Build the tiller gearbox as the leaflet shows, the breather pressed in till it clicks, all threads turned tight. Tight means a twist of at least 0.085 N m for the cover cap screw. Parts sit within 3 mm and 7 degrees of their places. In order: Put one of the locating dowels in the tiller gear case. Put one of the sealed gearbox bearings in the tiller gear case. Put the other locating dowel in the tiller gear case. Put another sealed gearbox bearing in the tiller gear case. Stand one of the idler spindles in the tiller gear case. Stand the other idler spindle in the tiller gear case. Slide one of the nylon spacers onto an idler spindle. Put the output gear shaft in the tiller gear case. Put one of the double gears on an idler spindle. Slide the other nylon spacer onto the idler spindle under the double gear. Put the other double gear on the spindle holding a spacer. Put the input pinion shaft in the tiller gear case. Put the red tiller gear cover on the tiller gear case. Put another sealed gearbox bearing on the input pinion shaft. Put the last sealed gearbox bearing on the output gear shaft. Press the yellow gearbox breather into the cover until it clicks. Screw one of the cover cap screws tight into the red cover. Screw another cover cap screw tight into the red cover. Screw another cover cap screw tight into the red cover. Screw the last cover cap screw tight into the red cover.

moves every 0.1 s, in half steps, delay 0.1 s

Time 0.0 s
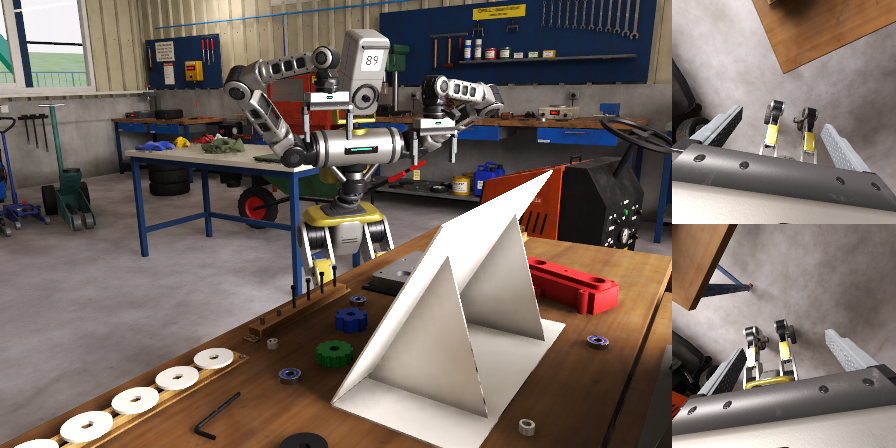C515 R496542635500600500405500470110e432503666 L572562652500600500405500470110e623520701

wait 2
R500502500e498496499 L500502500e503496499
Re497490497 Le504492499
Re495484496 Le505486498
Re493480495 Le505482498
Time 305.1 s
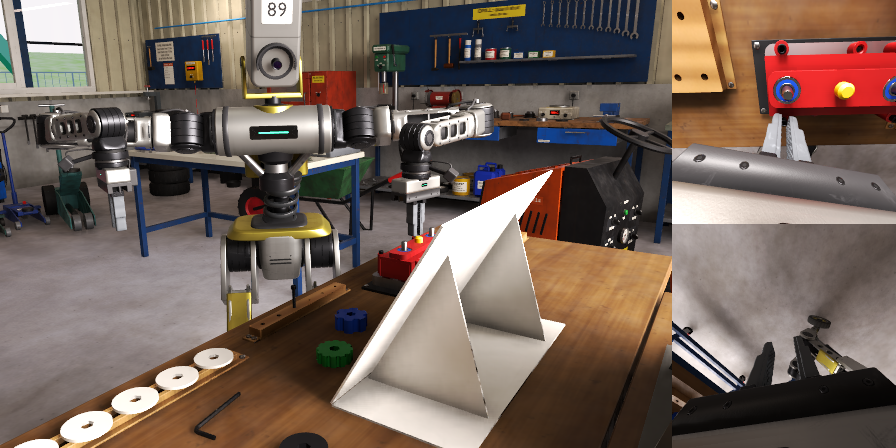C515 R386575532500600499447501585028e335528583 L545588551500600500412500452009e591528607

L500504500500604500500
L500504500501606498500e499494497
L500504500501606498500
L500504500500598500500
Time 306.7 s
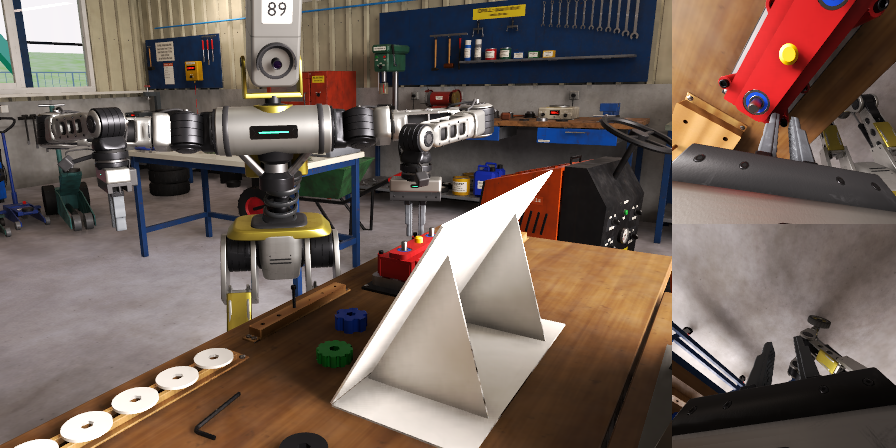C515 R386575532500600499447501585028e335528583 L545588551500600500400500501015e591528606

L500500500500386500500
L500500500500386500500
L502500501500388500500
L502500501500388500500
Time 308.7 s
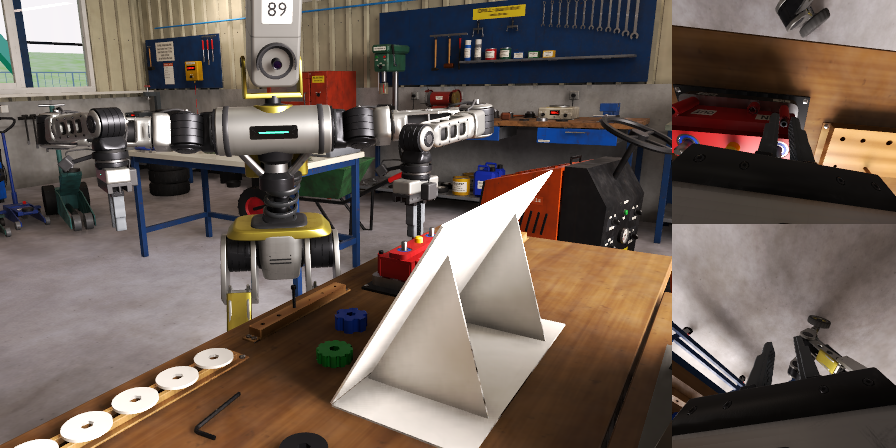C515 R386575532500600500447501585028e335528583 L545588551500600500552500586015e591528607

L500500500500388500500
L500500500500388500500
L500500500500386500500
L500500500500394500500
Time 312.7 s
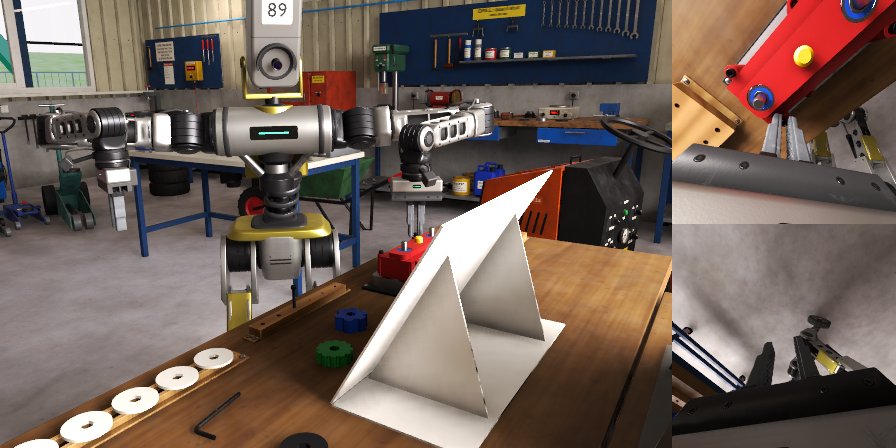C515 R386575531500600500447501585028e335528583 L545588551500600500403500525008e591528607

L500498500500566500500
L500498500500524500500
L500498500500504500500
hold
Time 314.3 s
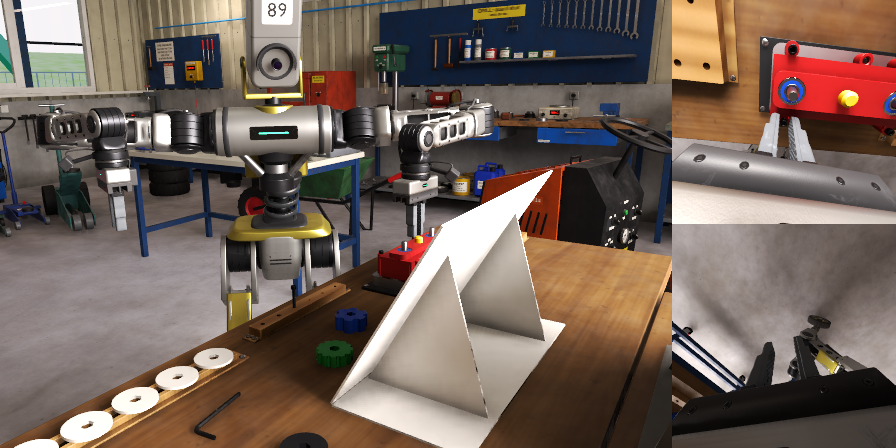C515 R386575532500600499447501585028e335528583 L545588551501600500449500414014e591528606

L500500500499386502500e499496504
L500500500500386500500
L500500500500388500500
L500500500500388500500
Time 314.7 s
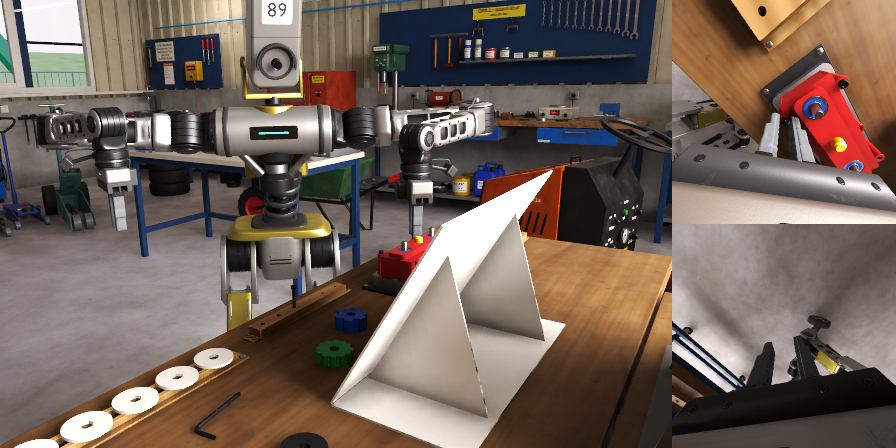C515 R386575531500600499447501585028e335528583 L545588551500600500530500405014e591528606

L500500500500388500500
L500500500500388500500
L500500500500386500500
L500500500500386500500e499494502
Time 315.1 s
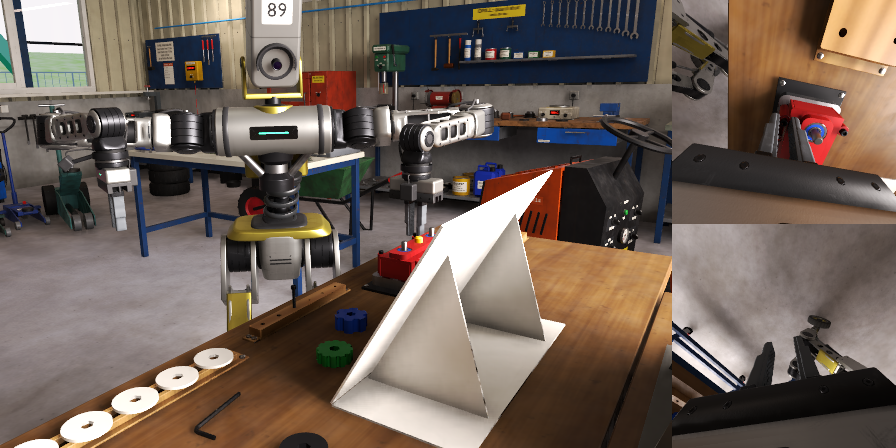C515 R386575532500600499447501585028e335528583 L545588551500600500591500458014e591528607

L500500500500388500500
L500500500500388500500
L499500502500388500500
L500500500501386498500
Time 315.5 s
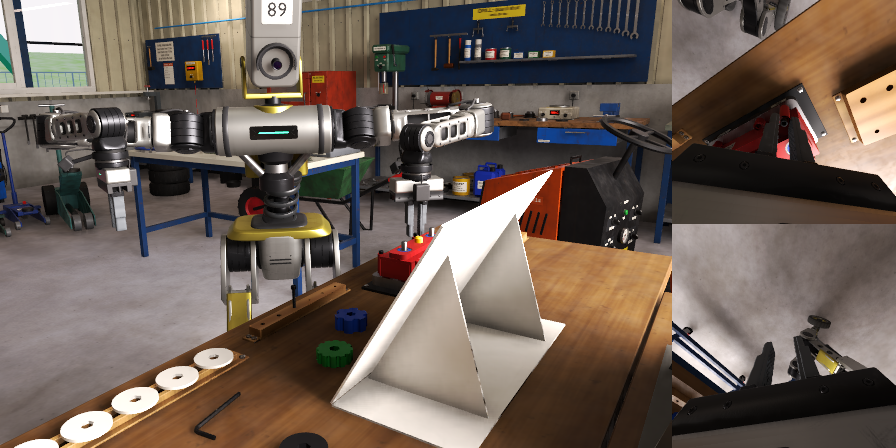C515 R386575531500600499447501585028e335528583 L545588551500600500592500539014e591528607

L500500500500386500500
L500500500500388500500
L500500500500388500500e498494499
L500500500500388500500
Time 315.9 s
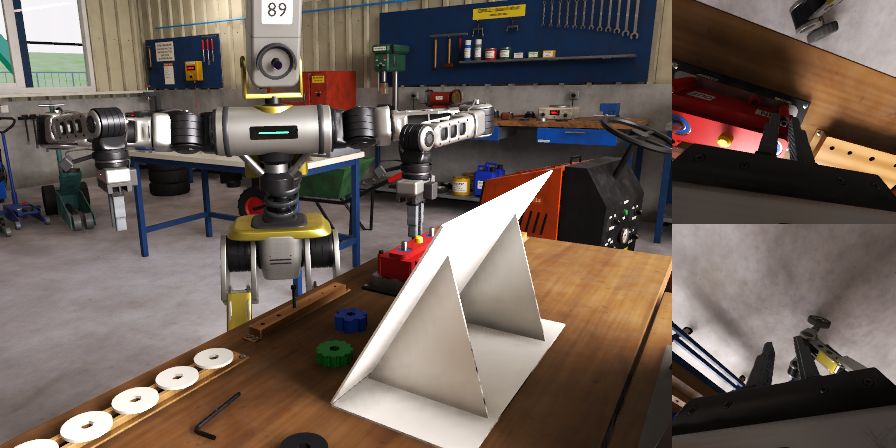C515 R386575532500600499447501585028e335528583 L545588551500600500532500595014e591528607

L500500500500388500500
L500500500500386500500
L500500500500394500500
L500500500500434500500
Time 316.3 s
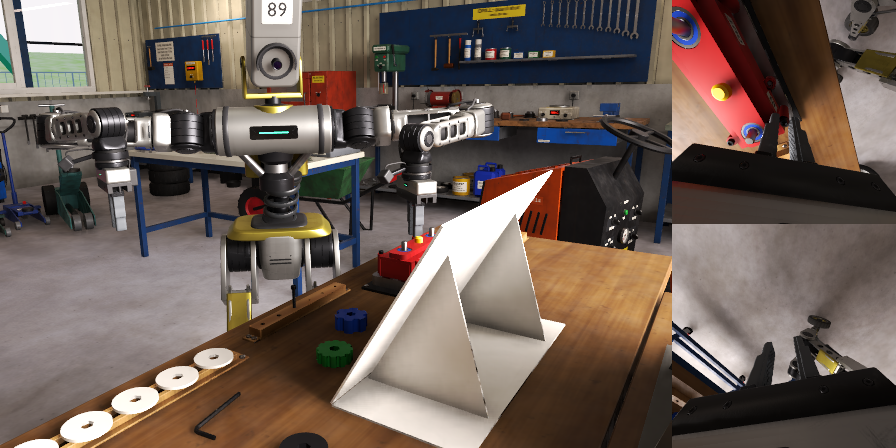C515 R386575532500600499447501585028e335528583 L545588551500600500453500588014e591528607

L500500500500476500500
hold
L500500500500500500485
hold
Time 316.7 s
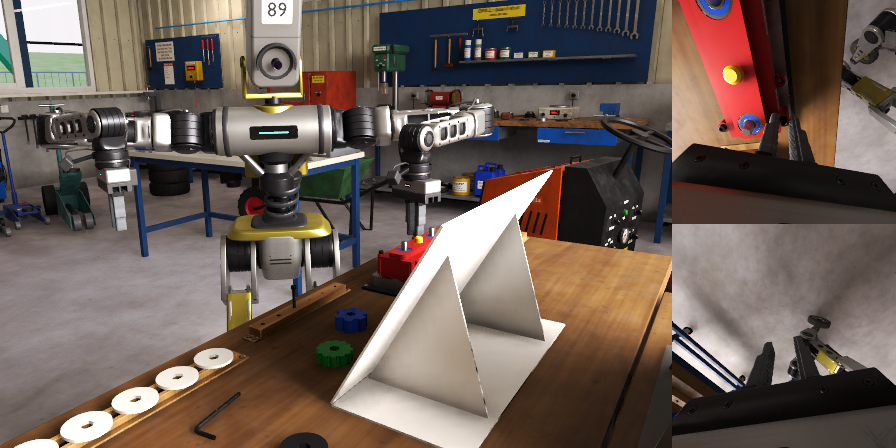C515 R386575532500600499447501585028e335528583 L545588551500600500444500583009e591528607

hold
hold
L500500500500508500500
L500500500500546500500
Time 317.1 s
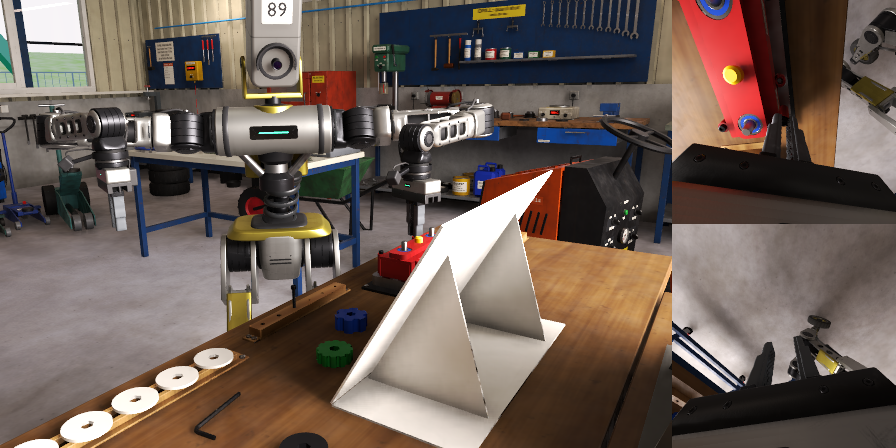C515 R386575532500600499447501585028e335528583 L545588551500600500446500584008e591528607

L500500500500588500500
L500500500500610500500e499496502
L500500500500612500500
L500500500500612500500
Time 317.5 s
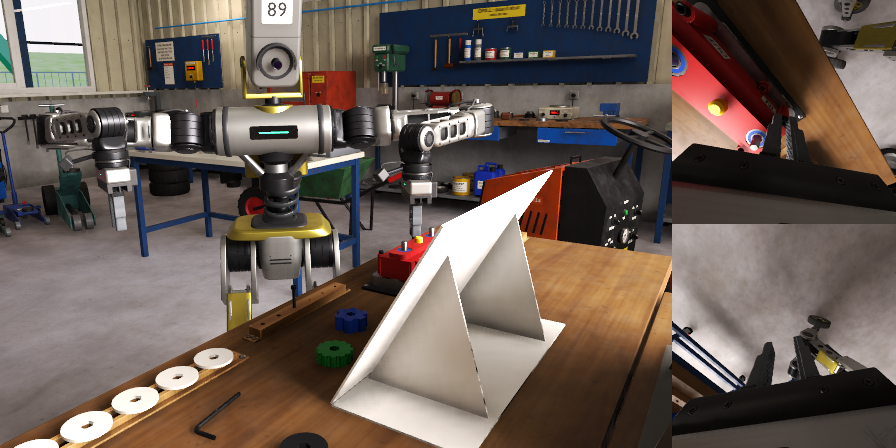C515 R386575531500600499447501585028e335528583 L545588551500600500515500599008e591528607

L500500500500612500500
L500500500500614500500
L500500500500614500500
L500500500500612500500e498496499
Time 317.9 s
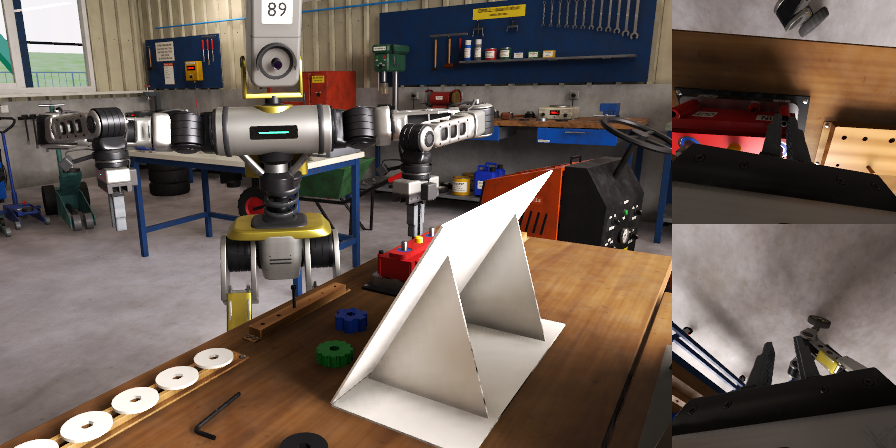C515 R386575532500600499447501585028e335528583 L545588551500600500584500555008e591528607

L500500500500612500500
L500500500500614500500
L500500500500614500500
L500500500500612500500
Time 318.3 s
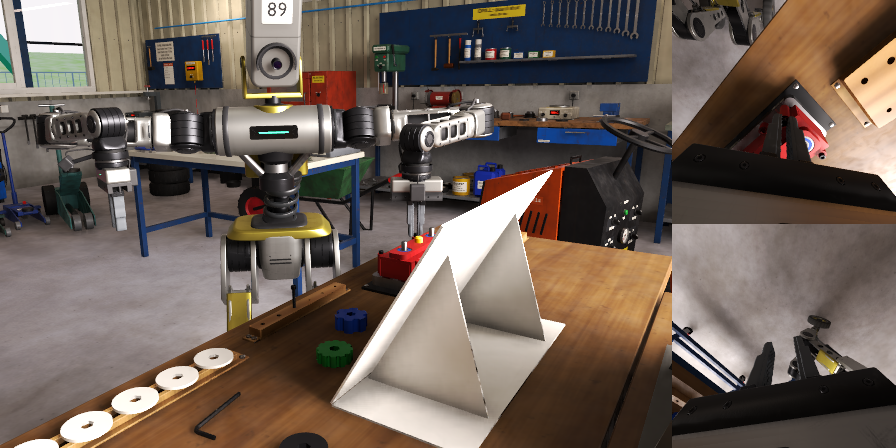C515 R386575532500600499447501585028e335528583 L545588551500600500597500474008e591528607

L500500500500612500500
L500500500500612500500e498496499
L500500500500614500500
L500500500500614500500
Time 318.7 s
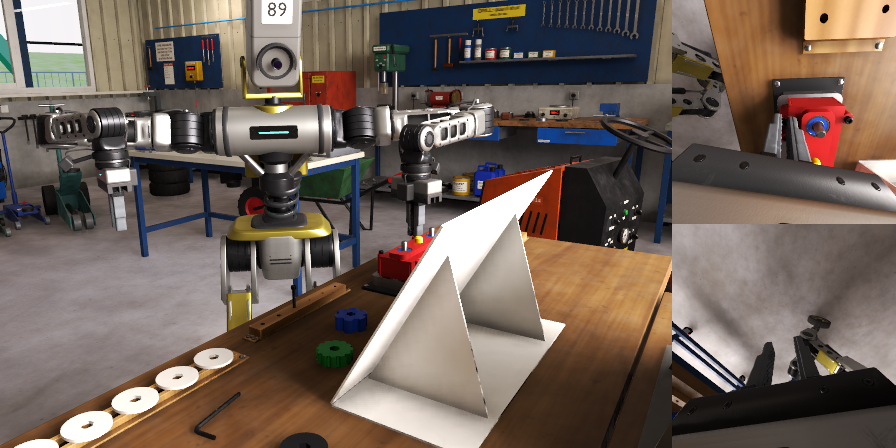C515 R386575532500600500447501585028e335528583 L545588551500600500546500411008e591528606

L500500500500612500500
L500500500500612500500
L500498500500614500500e499494502
L500498500500614500500
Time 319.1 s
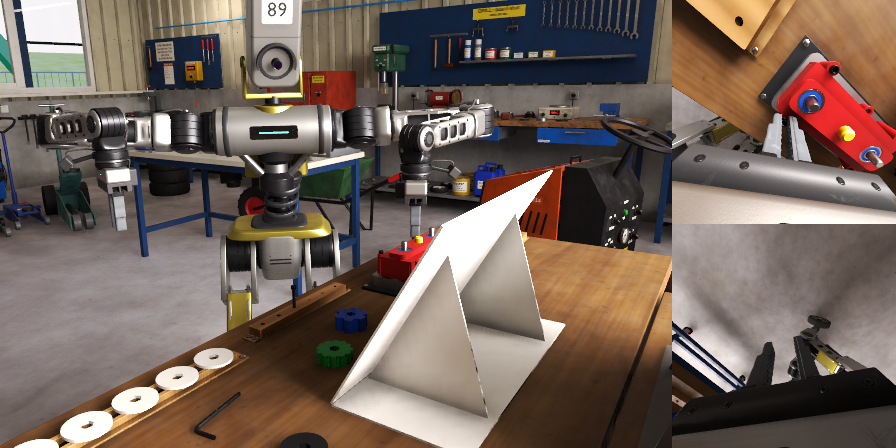C515 R386575531500600499447501585028e335528583 L545588551500600500465500406008e591528606

L500498500500612500500
L500498500500612500500
L500498500500612500500
L500498500500612500500
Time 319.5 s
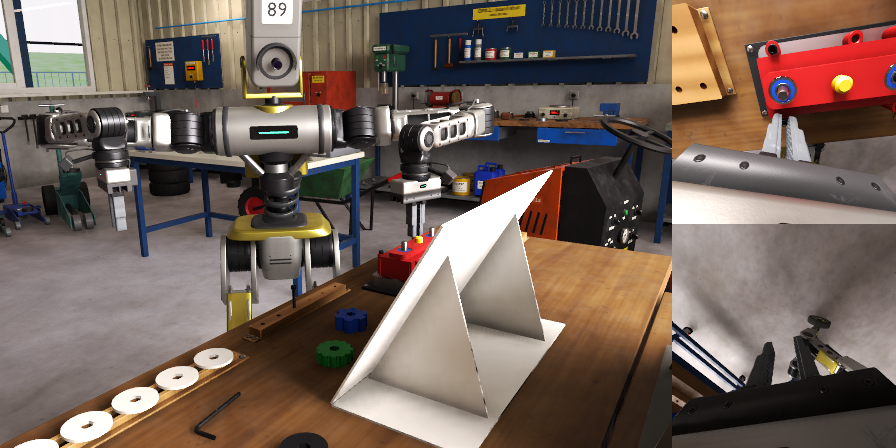C515 R386575531500600499447501585028e335528583 L545588551500600500407500463008e591528606

L500498500500614500500
L500498500500614500500e499496502
L500498500500606500500
L500498500500566500500
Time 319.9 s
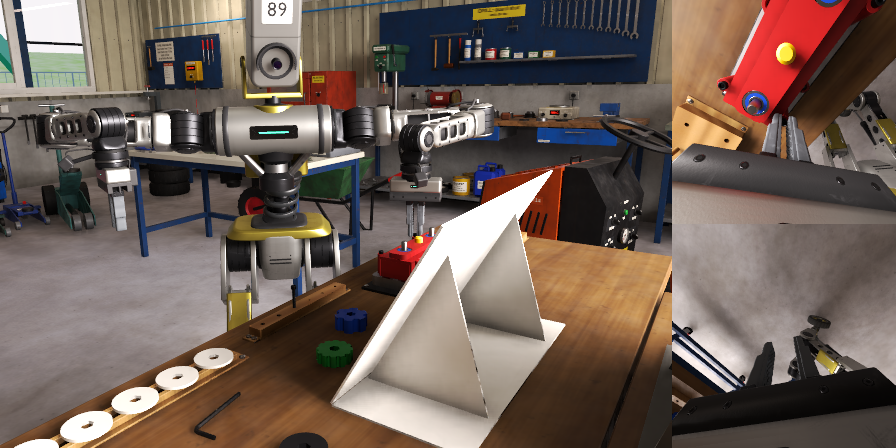C515 R386575531500600499447501585028e335528583 L545588551500600500410500543008e591528606

L500498500500524500500
hold
hold
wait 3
L500496500
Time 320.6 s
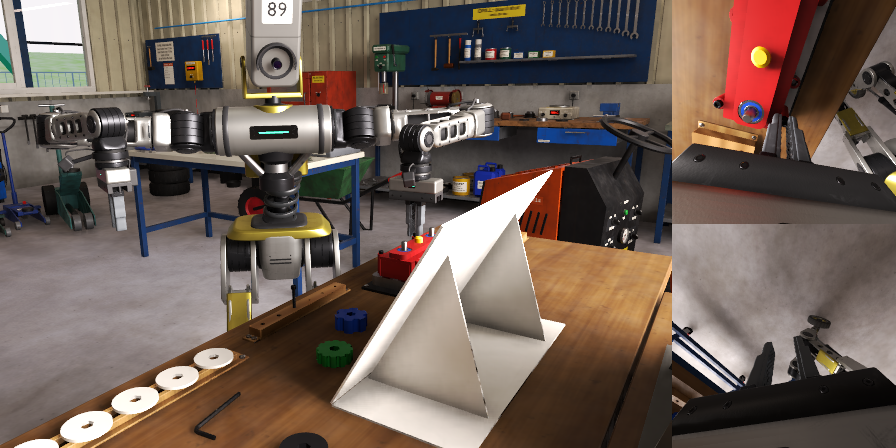C515 R386575531500600500447501585028e335528583 L545588551500600500415500552008e591528606

hold
hold
L500496500500500500510
L500496500500500500507
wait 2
L500500500500476500500
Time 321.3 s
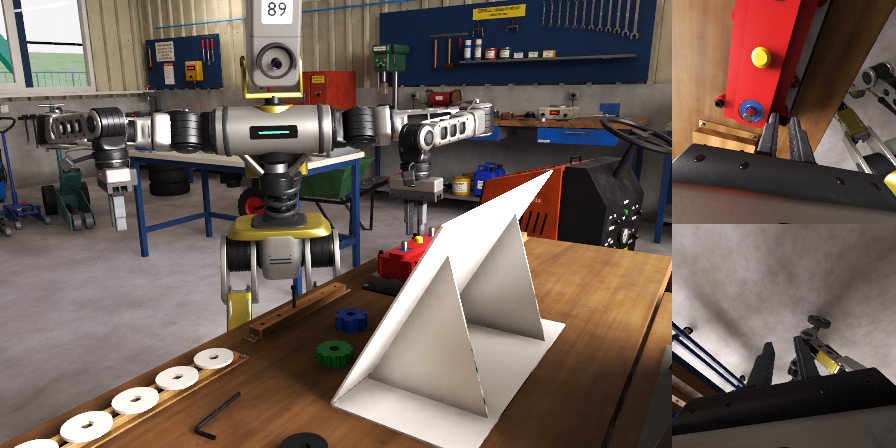C515 R386575531500600499447501585028e335528583 L545588551500600500415500552015e591528607

L500500500500430500500
L499502502500398500500
L499502502500388500500
L500500500500388500500e499494502
